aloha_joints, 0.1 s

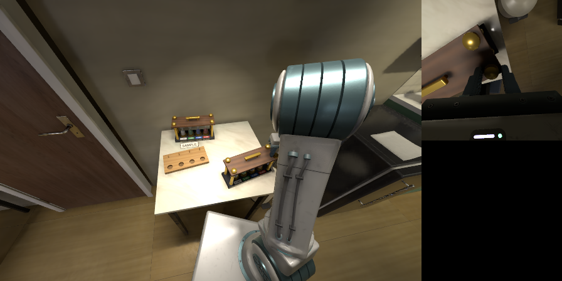R joints -37 19 -52 121 20 48 -36, 456 -50 155, 0 -1 -100, 17 -98 0, 34. Torso joints 503. Base. Head 13 48. Camera 0 167 693, 65 15 -74, 22 -98 0
[-0.651, 0.339, -0.899, 2.114, 0.347, 0.845, -0.632, 0.31, 0.503, 0.000, 0.000, 0.000, 0.219, 0.836]

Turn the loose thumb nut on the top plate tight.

[-0.567, 0.309, -0.797, 2.112, 0.297, 0.837, -1.110, 0.31, 0.503, 0.000, 0.000, 0.000, 0.219, 0.836]
